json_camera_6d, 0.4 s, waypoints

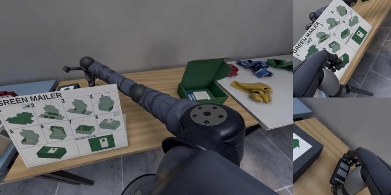R -382 -95 724, -13 72 68, -45 -66 61, 71, tips 15 7 124, 21 93 125, 4 93 125, -13 92 121, -28 90 109. L -394 256 241, 2 65 76, -30 73 -61, 45, tips 15 -17 124, 21 -77 126, 4 -77 125, -13 -78 122, -27 -80 109. Base. Head -49 46. Camera 1306, 0 -70 -72
{"right": {"position": [-0.382, -0.095, 0.724], "rotation": [-0.885, 0.225, -0.408, -0.447, -0.656, 0.608], "gripper": 0.071, "thumb": [0.015, 0.007, 0.124], "index": [0.021, 0.093, 0.125], "middle": [0.004, 0.093, 0.125], "ring": [-0.013, 0.092, 0.121], "little": [-0.028, 0.090, 0.109]}, "left": {"position": [-0.394, 0.256, 0.241], "rotation": [0.954, 0.216, -0.209, -0.299, 0.733, -0.611], "gripper": 0.045, "thumb": [0.015, -0.017, 0.124], "index": [0.021, -0.077, 0.126], "middle": [0.004, -0.077, 0.125], "ring": [-0.013, -0.078, 0.122], "little": [-0.027, -0.080, 0.109]}, "base": [0.000, 0.000, 0.000], "head": [-0.849, 0.801]}

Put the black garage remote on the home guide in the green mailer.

{"right": {"position": [-0.234, -0.121, 0.691], "rotation": [-0.899, 0.199, -0.391, -0.416, -0.666, 0.619], "gripper": 0.057, "thumb": [0.014, 0.026, 0.123], "index": [0.021, 0.081, 0.125], "middle": [0.004, 0.091, 0.125], "ring": [-0.013, 0.088, 0.121], "little": [-0.027, 0.090, 0.109]}, "left": {"position": [-0.393, 0.256, 0.241], "rotation": [0.954, 0.216, -0.209, -0.299, 0.733, -0.611], "gripper": 0.045, "thumb": [0.015, -0.017, 0.124], "index": [0.021, -0.077, 0.126], "middle": [0.004, -0.077, 0.125], "ring": [-0.013, -0.078, 0.122], "little": [-0.027, -0.080, 0.109]}, "base": [0.000, 0.000, 0.000], "head": [-0.848, 0.801]}
